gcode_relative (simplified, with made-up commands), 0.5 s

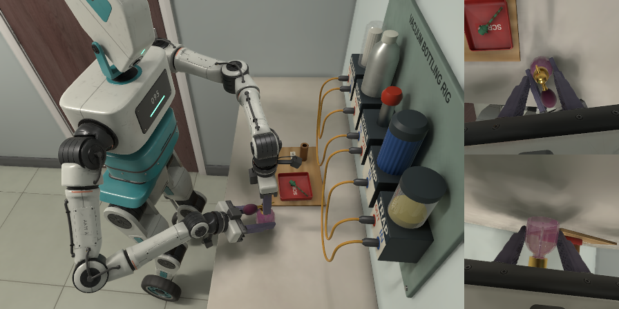R 504 -97 30, 67 57 -47, -65 76 0, 60. L 502 -100 118, 0 0 -100, 38 -92 0, 50. Base. Camera 641 -683 1012, -25 62 -74, 95 29 -8

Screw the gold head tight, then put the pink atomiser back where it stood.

T1 G91 G1 X0.0 Y0.0 Z0.0 A0.0 B0.0 C0.0 S45.5
T2 G91 G1 X0.2 Y0.7 Z21.7 A-0.1 B-0.2 C49.5 S50.2
